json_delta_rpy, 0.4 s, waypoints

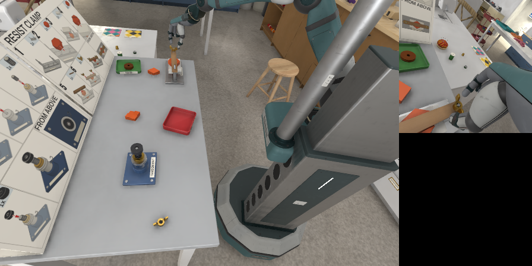R 366 627 114, -11 12 -99, 64 77 2, 23, tips 16 21 124, 16 73 125, 7 44 67. Base. Camera -518 457 539, 66 -1 -75, 12 -99 11

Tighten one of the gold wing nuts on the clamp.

{"arm": {"position": {"x": -20.1, "y": -11.1, "z": 1.8}, "rotation": {"roll": -6.5, "pitch": -6.7, "yaw": 13.6}, "grip": 0.25, "thumb": {"thumb_x": 0.1, "thumb_y": -1.4, "thumb_z": 0.0}, "index": {"index_x": 0.0, "index_y": 1.0, "index_z": 0.0}, "middle": {"middle_x": 0.0, "middle_y": -0.5, "middle_z": 7.0}}}
